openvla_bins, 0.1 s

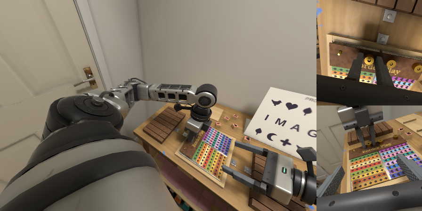R 251 168 352, -65 -15 74, 72 -43 55, 110. L 149 134 459, -1 79 61, 64 -47 61, 26. Base. Head 57 38. Camera 434, 0 -79 -62

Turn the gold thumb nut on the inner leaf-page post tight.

128 128 128 128 128 128 255 128 128 128 128 128 128 28 128 128 128 128 128
